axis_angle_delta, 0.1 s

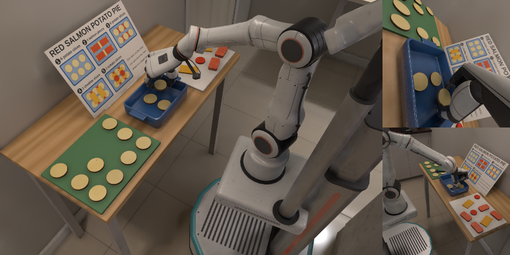R 560 -139 48, 18 -28 -94, 83 56 0, 31, tips 22 29 177, 22 101 178, 9 62 97, -14 58 86, -30 57 78. Base. Camera 97 678 909, 23 -59 -77, -92 -39 3

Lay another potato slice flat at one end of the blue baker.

position: 0.1 -0.1 -1.5; rotation: -0.98 0.01 0.19 0.7; gripper: 1.6; thumb: 0.0 0.5 -0.1; index: 0.0 -0.3 0.0; middle: 0.0 -0.1 0.1; ring: 0.0 0.0 0.0; little: 0.1 0.0 0.1
base: 0.0 0.0 0.0
